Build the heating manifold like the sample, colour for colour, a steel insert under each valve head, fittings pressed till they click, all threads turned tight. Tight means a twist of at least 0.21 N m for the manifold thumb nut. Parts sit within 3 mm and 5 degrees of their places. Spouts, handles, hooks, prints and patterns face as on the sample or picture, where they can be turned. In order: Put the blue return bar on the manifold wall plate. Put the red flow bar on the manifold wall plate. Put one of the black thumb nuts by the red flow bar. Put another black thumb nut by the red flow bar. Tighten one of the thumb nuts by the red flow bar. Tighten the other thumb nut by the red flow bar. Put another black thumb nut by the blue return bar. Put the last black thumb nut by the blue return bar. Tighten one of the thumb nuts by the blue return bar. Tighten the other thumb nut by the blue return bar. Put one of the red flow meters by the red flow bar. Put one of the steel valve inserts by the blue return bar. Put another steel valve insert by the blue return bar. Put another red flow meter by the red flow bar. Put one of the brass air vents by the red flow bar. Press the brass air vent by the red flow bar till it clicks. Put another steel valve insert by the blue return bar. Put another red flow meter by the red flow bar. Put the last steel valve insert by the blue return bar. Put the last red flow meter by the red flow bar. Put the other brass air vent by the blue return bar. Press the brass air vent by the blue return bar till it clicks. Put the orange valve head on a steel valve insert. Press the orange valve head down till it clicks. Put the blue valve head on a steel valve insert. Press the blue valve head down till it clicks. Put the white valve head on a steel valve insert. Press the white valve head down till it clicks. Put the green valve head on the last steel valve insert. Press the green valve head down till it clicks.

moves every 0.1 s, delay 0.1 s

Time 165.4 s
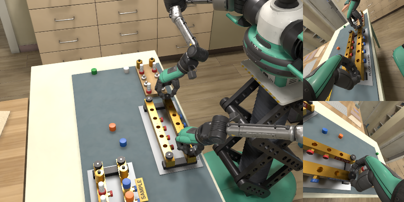C541 R516715516499600499401500510017t508531623i524562625m506564625r490543556l478542551e524650597 L532716443499600500564500423015t525469623i524435625m505442624r490457556l478458551e619639395

hold
Rt515522492i498491497m499489496 Lt490480493i498512496
R500499500501499500500t507510497i499496498m500495498 L501499502500499499500t495491498i499504499m501504499
R500499500501496500500t499500500i500499500m501500500 L501499502500496499500t503500500i500499501m500501500
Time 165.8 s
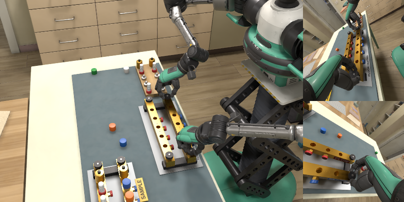C541 R516715517500600499401500511017t509531623i524563625m506564625r490543556l478542551e524650597 L533716444500600500563500422017t522469623i523436625m505438625r490457556l478458551e619639395

R500499500500489500500t499499500i500501500m501502500 L501500501500487499500t502500500i501498501
R501499501500482500500t500499500i500502500m500502500 L501500501500475499500t502501499i501497500m499499499
R501500501500477499500t501499500i500502500m500503500 L502500501500467499500t501501499i500496499m500499499
R501500501500474499500t500497500i500504500m500504500 L502500501500464500500t501503499i500495499m500497499e512506499
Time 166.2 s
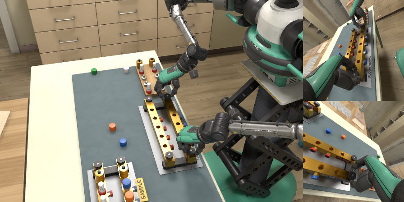C541 R516714517500600500400500492022t508528623i524565625m506566625r490543556l478542551e527648603 L533716444501600500580499440021t524471623i524434625m504437625r490457556l478458551e622638395

R500500501500473500500t503493500i500507500m500507500r500498504l500498504 L501500500500462500500t496506501i500495500m501492500r500502504l500502503e509515500
R500500500500472500500t505494500m500504500r500499503l500499503 L500500499500461500500t494506501m501492500r500501503l500501503e504520501
R500499500500468500500t505496501i500504500r500498507l501498506 L499500498499455500500t493504501m502492500r500502507l501502506
R500500501500462499500t504501501i499500500r500499507l501499506e516487526 L499500499499447500500t494500501m501499501r500502508l501502507e479519504
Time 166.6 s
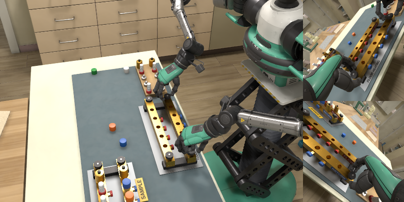C541 R516714517500600500411500455034t512522623i524572625m506572625r490542559l478540554e531645612 L533716445501600500599499488033t520477624i524429625m505428625r490458559l478459553e624644395

R500500502500458499500t503505501i500496501m500496501 L498499501500442500500t496495500i500504500m501504500
R499500501500457499500i500496500 L499499501500441500500t498495500m500504500r500500503
R499499500499468499500t501505500i500495500m500495500 L499499501499456500500t499495500i500504500m500505500
Rt500505500i500494500m500494500 L500500500499478500500t500496500i500504500m500505500
